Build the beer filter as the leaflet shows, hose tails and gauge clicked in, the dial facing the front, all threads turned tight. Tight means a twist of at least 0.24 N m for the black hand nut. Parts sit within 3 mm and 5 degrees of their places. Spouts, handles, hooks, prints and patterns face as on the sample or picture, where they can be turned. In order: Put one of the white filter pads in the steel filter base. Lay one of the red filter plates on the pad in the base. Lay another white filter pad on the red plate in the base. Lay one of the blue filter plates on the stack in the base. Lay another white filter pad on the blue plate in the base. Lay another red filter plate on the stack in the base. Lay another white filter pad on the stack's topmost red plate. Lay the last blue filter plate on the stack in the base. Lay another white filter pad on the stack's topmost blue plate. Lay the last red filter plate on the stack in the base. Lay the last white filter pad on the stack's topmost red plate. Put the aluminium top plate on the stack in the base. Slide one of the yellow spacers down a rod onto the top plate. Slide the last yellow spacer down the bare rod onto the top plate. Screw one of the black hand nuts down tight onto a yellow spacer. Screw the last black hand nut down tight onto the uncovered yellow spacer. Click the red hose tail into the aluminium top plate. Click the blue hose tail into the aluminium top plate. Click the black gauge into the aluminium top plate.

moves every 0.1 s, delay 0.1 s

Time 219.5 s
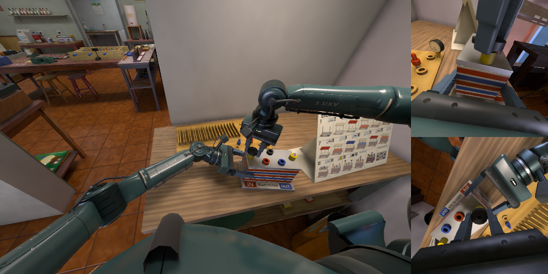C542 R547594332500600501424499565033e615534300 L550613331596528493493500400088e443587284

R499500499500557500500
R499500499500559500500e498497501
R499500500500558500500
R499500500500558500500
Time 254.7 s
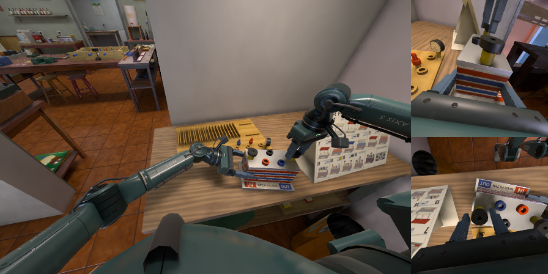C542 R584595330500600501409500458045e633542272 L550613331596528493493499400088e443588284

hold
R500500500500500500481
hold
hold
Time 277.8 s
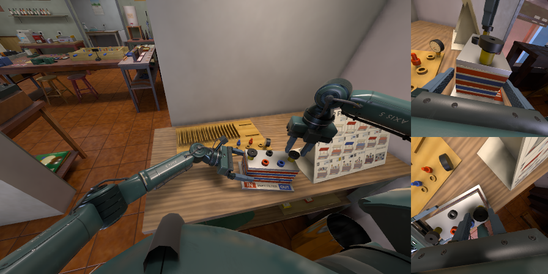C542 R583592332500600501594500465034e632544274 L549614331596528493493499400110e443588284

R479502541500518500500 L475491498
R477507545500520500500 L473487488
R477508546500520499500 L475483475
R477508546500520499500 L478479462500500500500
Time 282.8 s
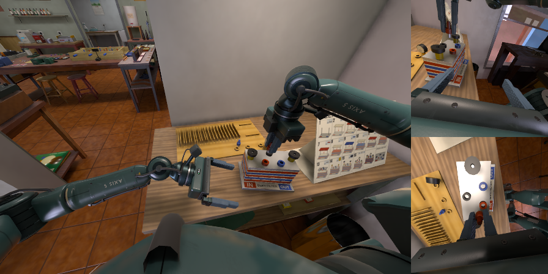C542 R559585327500600501513501401017e622548292 L527595301596528493493499400110e406580275

R499505497
R499503500
hold
R500501500
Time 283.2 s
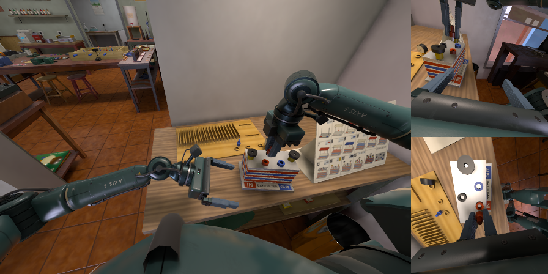C542 R558587326500600501511501401017e623549290 L527596301596528493493499400110e406580275

hold
hold
R500500500500501500500
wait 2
R501505500500500501500
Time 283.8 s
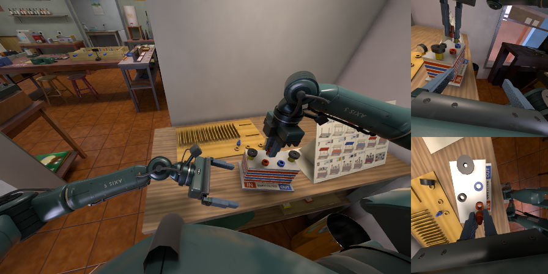C542 R558587326500600501511501401017e623549290 L527595301596528493493499400110e406580275

R501511500
R501517500500500501500
R500519500500499502500
R500517499
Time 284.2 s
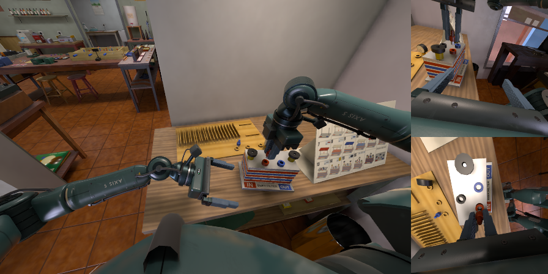C542 R559591326499600501511501401017e624550289 L527595301596528493493499400110e406580275

R500512499
R500511500
R500512500
R500514500
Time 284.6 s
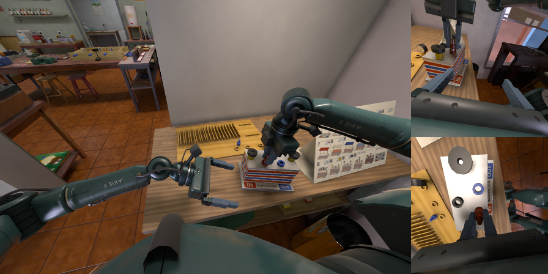C542 R559597326498600501511501401017e624551287 L527595301596528493493499400110e406580275

R500517500
R500521500
R500523500
R500522500
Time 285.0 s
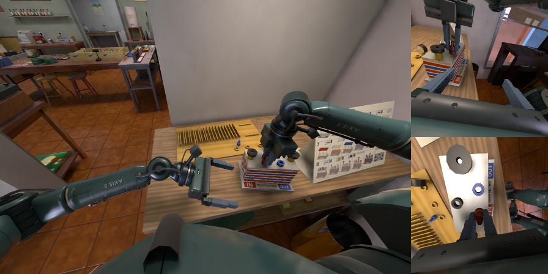C542 R559599327498600502511502401017e625551288 L528596302596528493493500400110e406581276

R500520500
R501502503499500500500 L501501503
hold
hold
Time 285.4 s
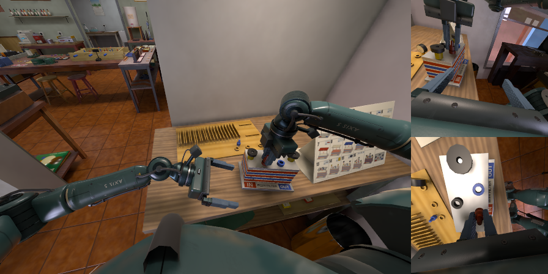C542 R559598326498600501511501401017e625551288 L528596302596528493493499400110e406581275

hold
hold
R501501502
R501501501
R500500501
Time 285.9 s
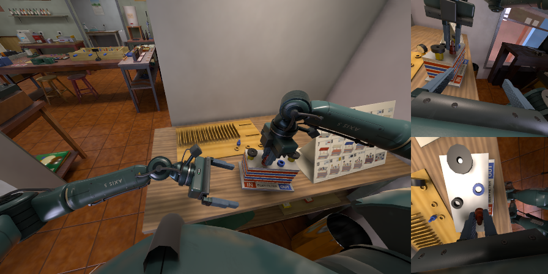C542 R559598326498600501512502401017e625551288 L527595301596528493493500400110e406580275

hold
R500499501
R500498501
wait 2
R501498501500500500514
hold
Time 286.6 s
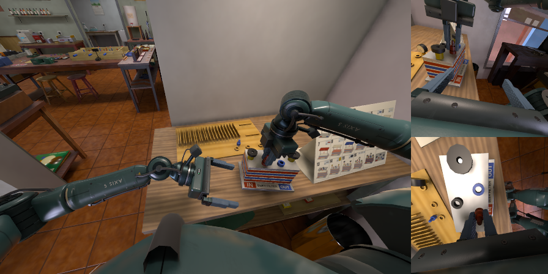C542 R559598326498600501512502401017e624551287 L527595301596528493493499400110e406580275

hold
hold
R499498499
R499490499
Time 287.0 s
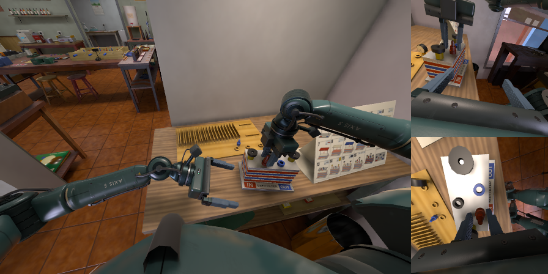C542 R559598326498600501512502401031e625551287 L527596301596528493493499400110e406580275

R499480502
R498472510
R495471520500501500500
R490482536500502500500
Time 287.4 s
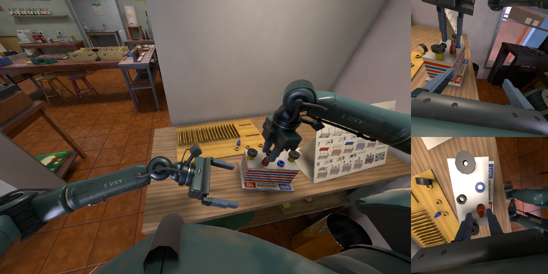C542 R558590328498600502512502401031e623550289 L527596301596528493493499400110e406580275

R487495549500502499500
R485502556500502499500
R485503557500503499500
R485503557500503499500
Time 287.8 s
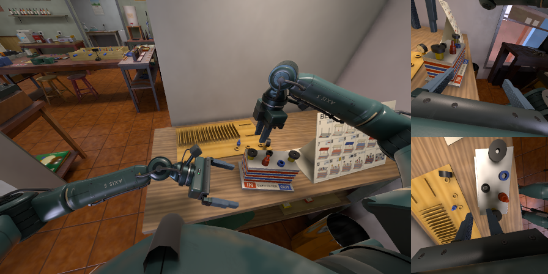C542 R554586346498600501509501400031e613551302 L527596301596528493493499400110e406580275

R485506555500502499500
R488516545500502499500
R492527533
R496542519
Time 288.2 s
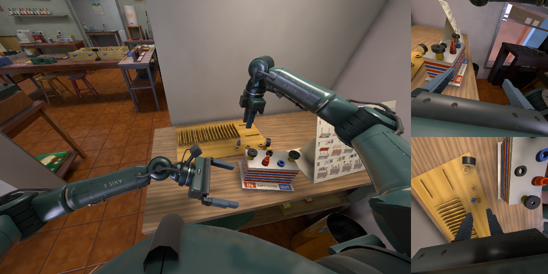C542 R548589367499600499505499400031e597552313 L528596301596528493493499400110e406580275

R499550507
R500543501
R501529500e502508497
R500514500
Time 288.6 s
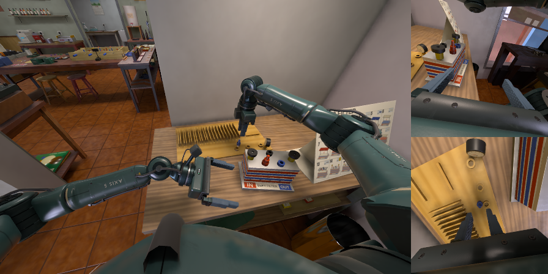C542 R547606372500600500505500400031e594558313 L527596301596528493493499400110e406580275

hold
hold
hold
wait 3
R500504500
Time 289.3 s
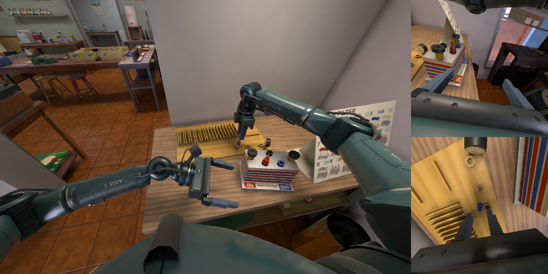C542 R547610372500600500505500400031e594559313 L527596301596528493493499400110e406580275

R500509500
R500517500
R500522500
R499524499
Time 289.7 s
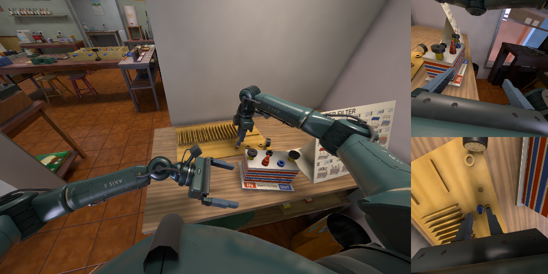C542 R547614372500600500505500400031e594560313 L527596301596528493493499400110e406580275

R499521499
R500516500
R500509500
hold
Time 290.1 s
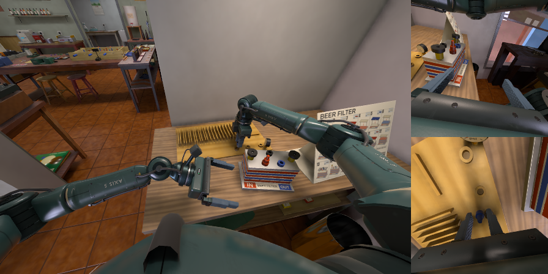C542 R546622372500600500505500400031e593564312 L527596301596528493493499400110e406580275

hold
R500500500500500500479
hold
hold
hold
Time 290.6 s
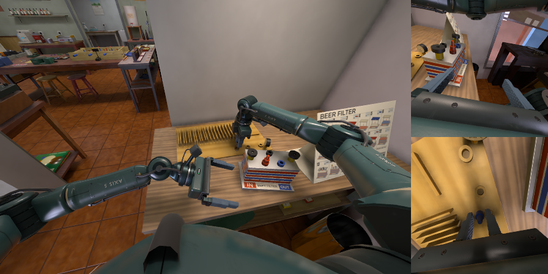C542 R546623372500600500505500400022e593564312 L527596301596528493493499400110e406580275

hold
hold
R500498500
R500491500
R500480500
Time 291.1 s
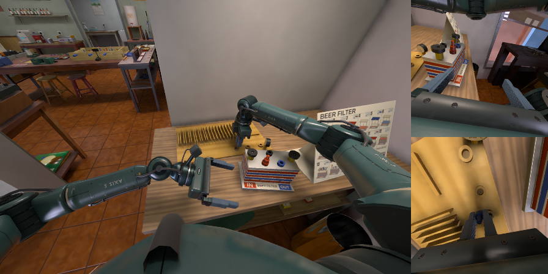C542 R546622372500600500505500400017e593564312 L527596301596528493493499400110e406580275

R500464501
R501452499
R503449494
R508454486
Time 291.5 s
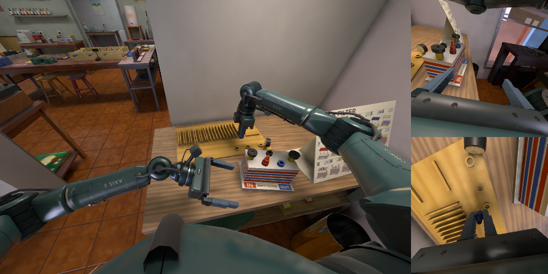C542 R547607371500600501505501400017e594559313 L527596301596528493493499400110e406580275

R516465472500499500500
R522477460500498500500
R526485453
R527487451499498500500
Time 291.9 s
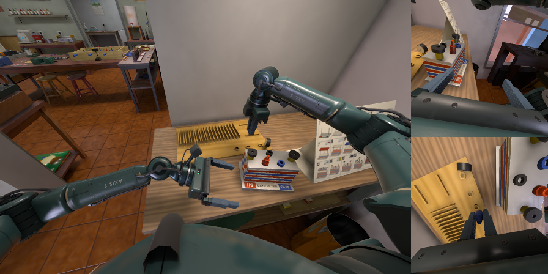C542 R553593359500600502506502400017e604554308 L527596301596528493493499400110e406580275

R528487450499498500500
R528486450499498500500
R527488451499498500500
R525489454499498500500
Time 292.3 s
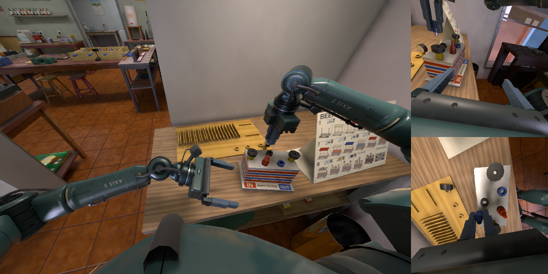C542 R565587338500600502509502400017e620550293 L527596301596528493493499400110e406580275

R519496465
R512503478
R505506490
R501505497
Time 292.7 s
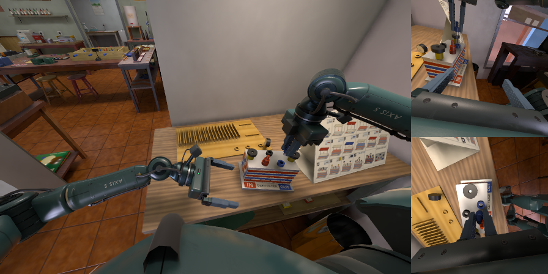C542 R572586325500600501510501401017e630546279 L527596301596528493493499400110e406580275

R500504500
hold
R500501500
hold
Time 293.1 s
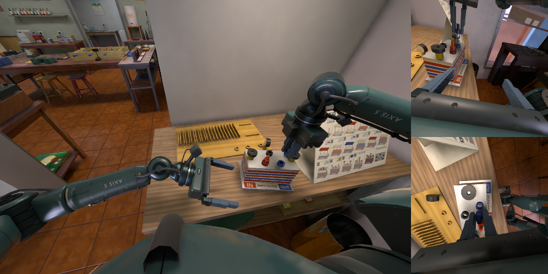C542 R572588325500600501510501401017e630545278 L527596301596528493493499400110e406580275

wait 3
R500505500
R500510500
R500516499500499501500
R500518499
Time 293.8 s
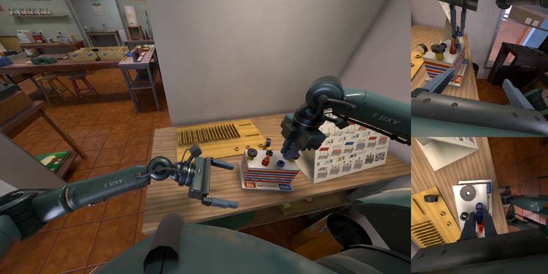C542 R572590325500600501510501401017e630546278 L527596301596528493493499400110e406580275

R500516500
R500513500
R500512500
R500513500
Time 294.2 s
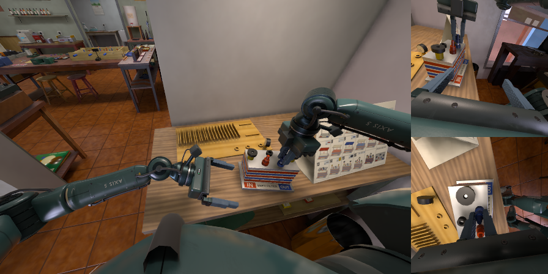C542 R572597325499600501511501401017e631546277 L527596301596528493493499400110e406580275

R500514500
R500517500
R500521500
R500524500
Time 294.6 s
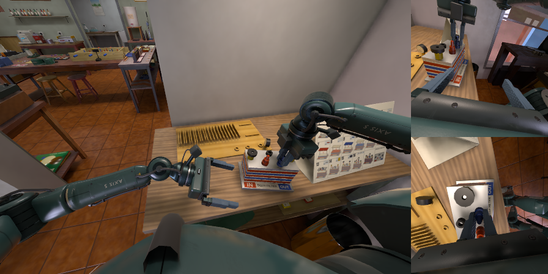C542 R572598326499600502511503401017e631547277 L528596302596528493493500400110e406581275

R500522500499500501500
R501502503500500500500
R501502503499500500500
hold
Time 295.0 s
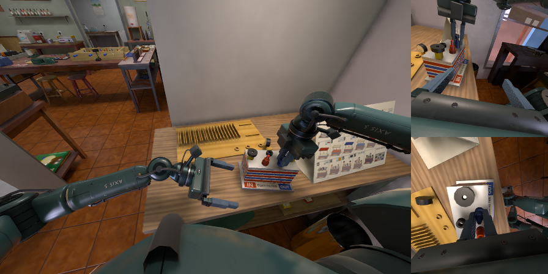C542 R572598325499600502511502401017e631547276 L527596301596528493493499400110e406580275

hold
hold
R501502502
R501501501 L500501501
R501500501
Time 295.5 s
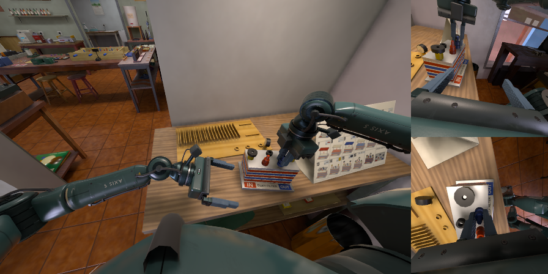C542 R572598325499600502511502401017e631547277 L527595301596528493493500400110e406580275

hold
R501499501
R501498501
hold
hold
R501498501500500500514
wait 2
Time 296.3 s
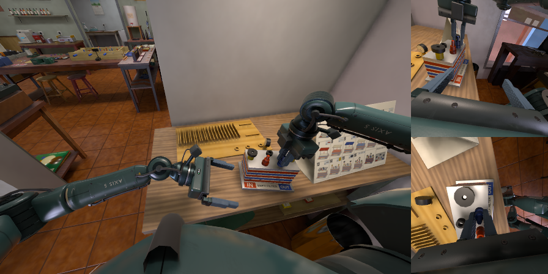C542 R572598325499600502511502401018e631547276 L527596301596528493493499400110e406580275

hold
R500495500
R500488500
R500478501501499500500
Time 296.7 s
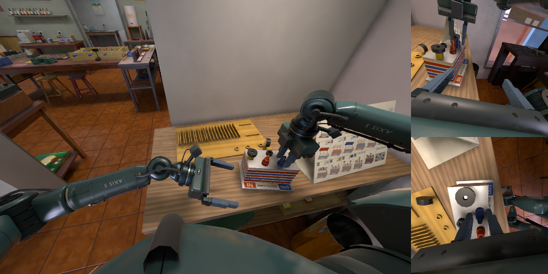C542 R572597325499600502511502401031e631547276 L527596301596528493493499400110e406580275

R500471504500496500500
R501474510500492500500
R502486517500486500500
R504497521499482499500
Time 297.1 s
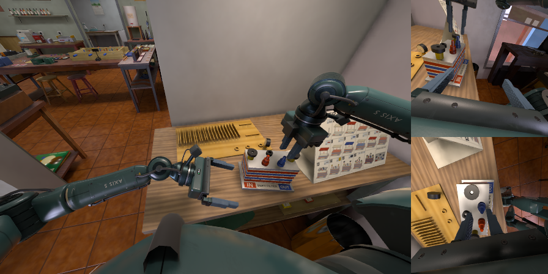C542 R572587327499600502517502401031e630546279 L527596301596528493493499400110e406580275

R504501524499480499500
R504503525500480500500
R504503524500480500500
R504503524500480500500
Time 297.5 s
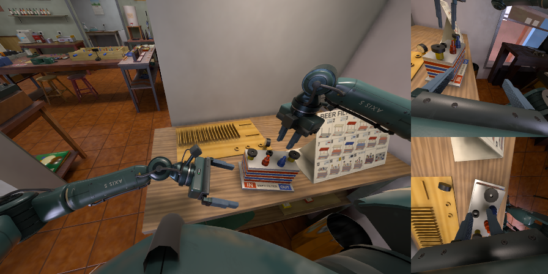C542 R574586336499600501543501410031e627548284 L527596301596528493493499400110e406580275

R504503524500480500500
R504504525501480500500
R504504525501480499500
R504503524500479499500
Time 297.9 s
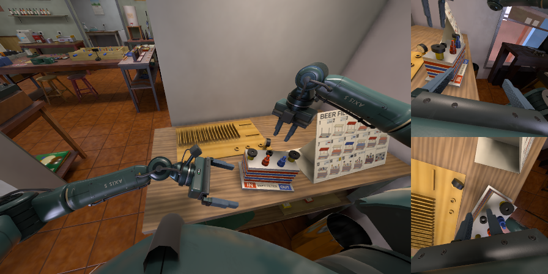C542 R576588347499600500567501426031e623550290 L527596301596528493493499400110e406580275

R504503524500480500500
R505503524500480500500e491498511
R505503524501480500500
R504504524501480500500
